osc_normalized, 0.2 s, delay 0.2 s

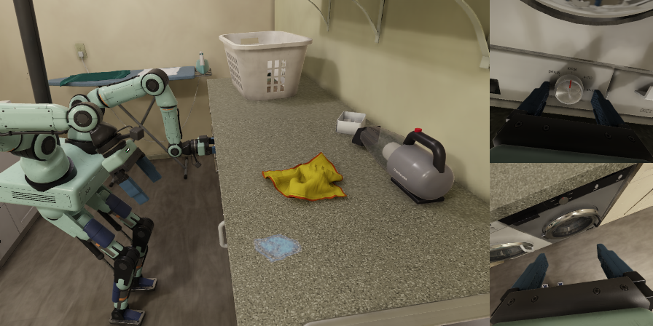R 378 -379 945, 50 0 -87, 0 -100 0, 94. L 495 232 783, 98 19 -2, -19 98 3, 80. Camera 684 -1042 1365, -7 88 -47, 100 6 -4

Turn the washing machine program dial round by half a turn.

[0.000, 0.000, 0.000, 0.000, 0.000, 0.000, -1.00, -0.102, -0.019, 0.000, 0.004, -0.002, 0.003, -0.81]
